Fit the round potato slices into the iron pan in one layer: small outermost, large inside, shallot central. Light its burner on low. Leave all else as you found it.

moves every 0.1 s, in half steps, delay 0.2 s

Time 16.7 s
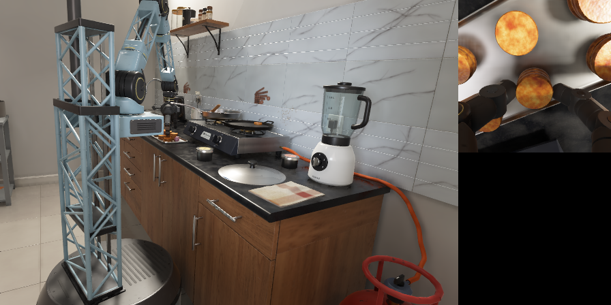C513 R410575689500600501493499600040t500467676i530618663m500530677r470618663e403411625

R511418508502504499500i500494504r500494504
R521388517502508499500
R539374530502510499500i500496502r500496502
R556376540503514501500
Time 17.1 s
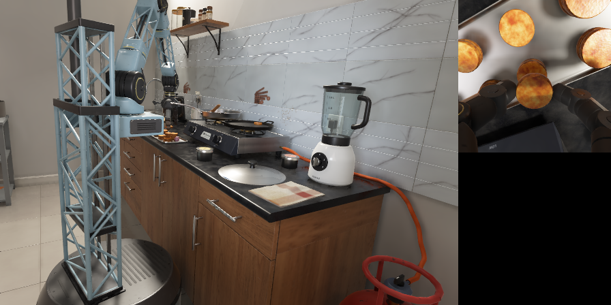C513 R411564690500600502495498600040t500467676i530609669m500530678r470609669e402407619

R578388543503516501500i500496502r500496502
R594400540503516501500
R609412524504516498500
R619422504504518498500
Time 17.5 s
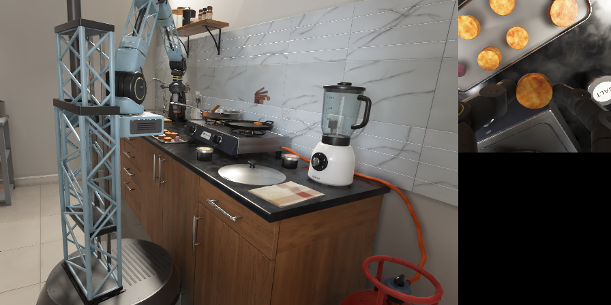C513 R423541698500600504504496600040t500467676i530605671m500530678r470605671e404400608

R624434482506520499500
R627444465506522499500e521486464
R627454451505522497500
R626462443505522497500
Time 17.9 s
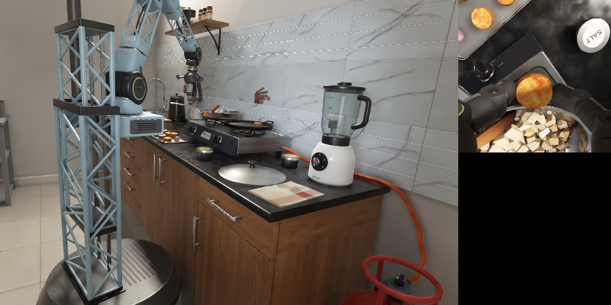C513 R446526698501600508517492598040t500467676i530604672m500530678r470604672e410398602

R625470437505522497500
R627478432504522498500
R624486431504520498500
R626494430503520496500
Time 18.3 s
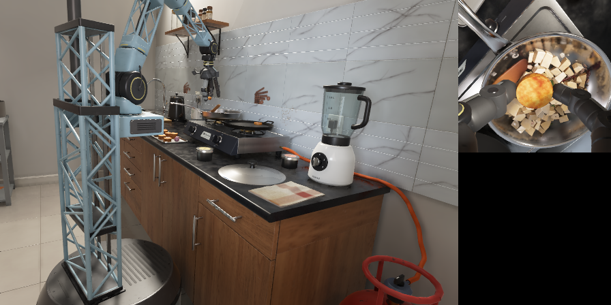C513 R472518686503599511532488594040t500467676i530604672m500530678r470604672e414395595

R625500428505520496500
R623506429505520496500
R623514429505518497500
R623522427503516496500
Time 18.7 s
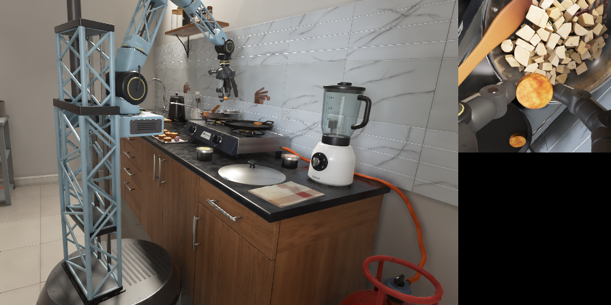C513 R497517672506599513544485588040t500467676i530604672m500530678r470604672e420395591

R617536430503516496500e550520512
R609552436503514496500e555526518
R588566448504512498500
R564574461501508497500
